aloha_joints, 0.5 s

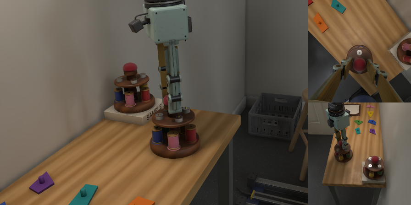R joints 38 56 78 0 46 -169, 766 -575 140, 0 0 -100, -75 -66 0, 56. Torso joints 160. Camera 1490 -179 487, -78 -48 -39, -49 87 -9
[0.662, 0.980, 1.359, -0.004, 0.804, -2.953, 0.32, 0.160]

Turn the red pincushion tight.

[0.662, 0.980, 1.359, -0.004, 0.805, -2.895, 0.22, 0.160]
